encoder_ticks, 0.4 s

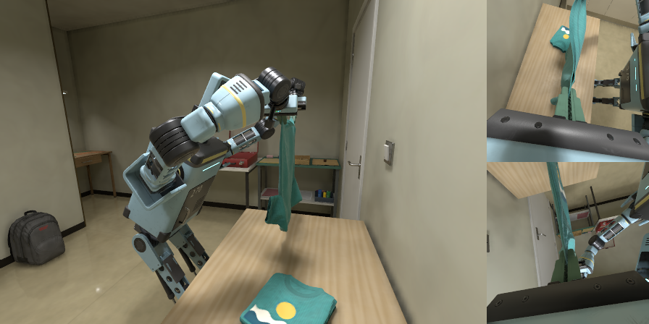R joints 153 40 -91 77 -25 72 -45, 510 -102 1322, 0 87 -50, -100 0 -1, 3. L joints 143 33 -62 63 123 -111 -36, 513 186 1314, -1 -58 -81, -100 1 0, 3. Torso joints 391. Base. Camera 630 -933 1346, -31 93 -20, 95 31 -2
3793,2504,1008,2926,1768,2870,1540,3,3676,2419,1348,2762,3442,789,1634,3,391,0,0,2048

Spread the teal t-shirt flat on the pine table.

3793,2504,1008,2926,1768,2870,1541,0,3677,2419,1348,2761,3442,788,1633,0,391,0,0,2048
